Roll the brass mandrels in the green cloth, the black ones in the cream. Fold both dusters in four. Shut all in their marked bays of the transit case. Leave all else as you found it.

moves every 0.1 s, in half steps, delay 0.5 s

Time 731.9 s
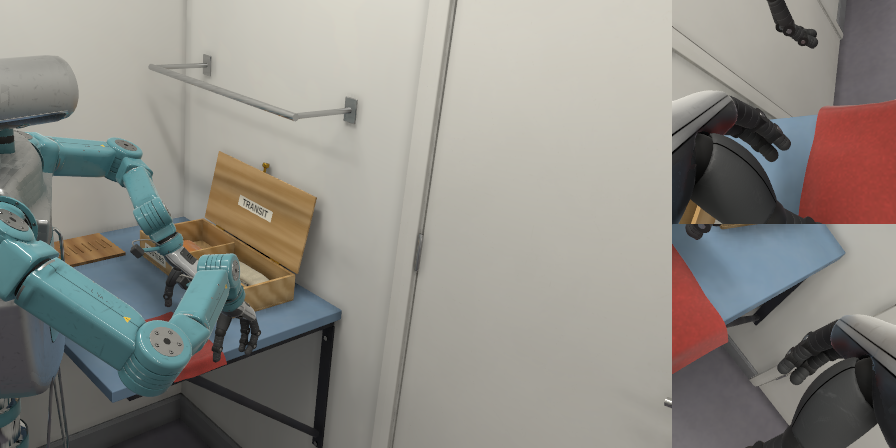C520 R462699580489598484556520580071t515504624i521589625m504590625e441653497 L432695619490599502401490513070t515496625i521411626m504411626e378632686

R494504494509484499500 L514500490504510508500
R494502494511482498500 L514502490504510508500
R494504492511480498500 L512502489504512508500
R493504491511480498500 L513502488504512508500
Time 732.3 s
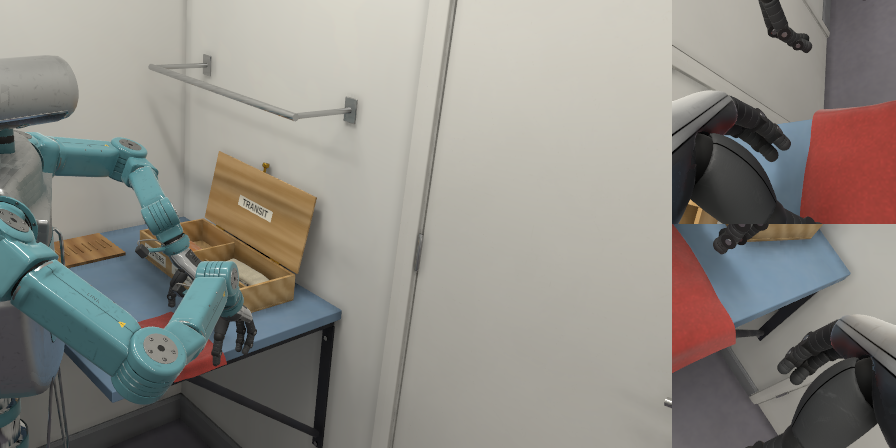C520 R461699579492599489547513587071t515504624i521589625m504590625e439654493 L434695618486599504403485518070t515496625i521411626m504411626e381631684

R494504494512480496500 L515502488504512508500
R494504494512480496500 L515502488503512510500
R492504493511480498500 L515502488503512510500
R493504491511478498500 L515502486504512508500
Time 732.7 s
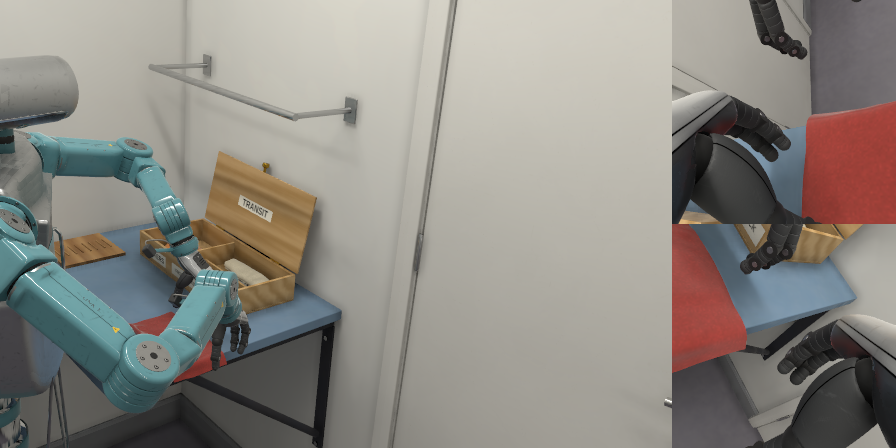C520 R460700578494600496536506593071t515504624i521589625m504590625e438654488 L437695616481598508406479526070t515496625i521411626m504411626e386630681

R494506492512478496500 L515502486504512508500
R494506494514478496500 L515502486503512510500
R494506494513476498500 L515502486503514510500
R494504494511476498500 L515504486505514510500
